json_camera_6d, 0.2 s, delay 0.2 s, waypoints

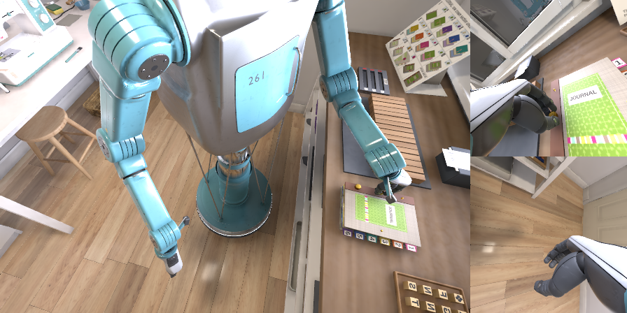R -239 360 774, -49 26 83, 40 92 -5, 40, tips 15 19 125, 21 74 125, 4 75 126. L 477 112 706, 0 55 84, -98 16 -10, 10, tips 16 -35 124, 24 -59 126, 6 -61 125. Base. Camera 1464, 0 -55 -84
{"right": {"position": [-0.239, 0.360, 0.774], "rotation": [0.775, -0.308, 0.553, 0.399, 0.916, -0.049], "gripper": 0.040, "thumb": [0.015, 0.019, 0.125], "index": [0.021, 0.074, 0.125], "middle": [0.004, 0.075, 0.126]}, "left": {"position": [0.477, 0.112, 0.706], "rotation": [0.185, 0.821, -0.540, -0.983, 0.157, -0.099], "gripper": 0.010, "thumb": [0.016, -0.035, 0.124], "index": [0.024, -0.059, 0.126], "middle": [0.006, -0.061, 0.125]}, "base": [0.000, 0.000, 0.000]}

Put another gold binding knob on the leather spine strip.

{"right": {"position": [-0.239, 0.361, 0.774], "rotation": [0.776, -0.308, 0.550, 0.403, 0.914, -0.057], "gripper": 0.041, "thumb": [0.015, 0.019, 0.125], "index": [0.021, 0.074, 0.126], "middle": [0.004, 0.074, 0.125]}, "left": {"position": [0.477, 0.111, 0.707], "rotation": [-0.617, 0.663, -0.425, -0.787, -0.517, 0.335], "gripper": 0.000, "thumb": [0.016, -0.045, 0.121], "index": [0.023, -0.053, 0.123], "middle": [0.006, -0.056, 0.123]}, "base": [0.000, 0.000, 0.000]}
